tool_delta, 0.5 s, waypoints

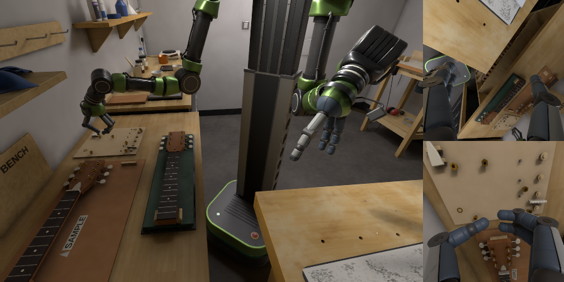R -487 467 772, 2 100 -2, 100 -2 1, 13, tips 0 -16 130, 12 14 130, -12 15 131. L 226 283 378, -24 96 -17, -78 -29 -56, 126, tips 0 75 145, 12 -74 147, -12 -74 147. Base. Camera 557, -1 56 83, 100 2 0

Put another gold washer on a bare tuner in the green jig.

R488405543505503476501t500500500i500500500m500499500 L500500500 B500500500
